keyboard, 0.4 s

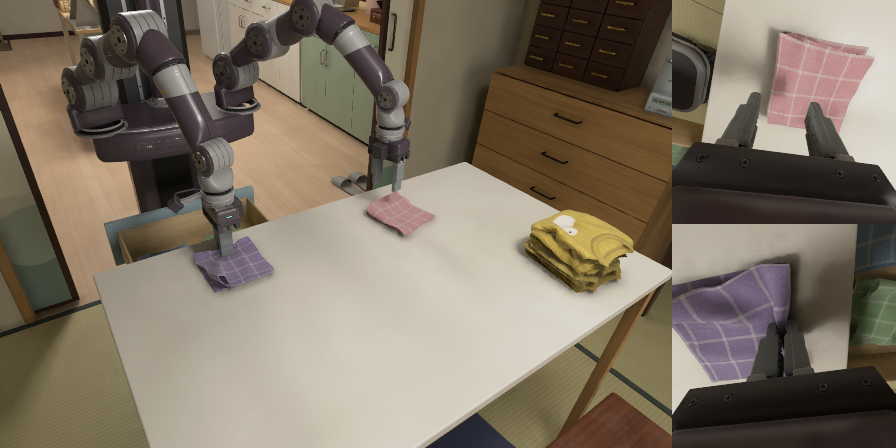R -226 625 821, 1 100 -3, -55 3 83, 9. L 153 560 1039, 4 100 -4, 72 -5 -69, 53. Base. Camera 1420, 2 56 83, 100 -4 0

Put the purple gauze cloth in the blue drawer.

R> a22 w31 x9
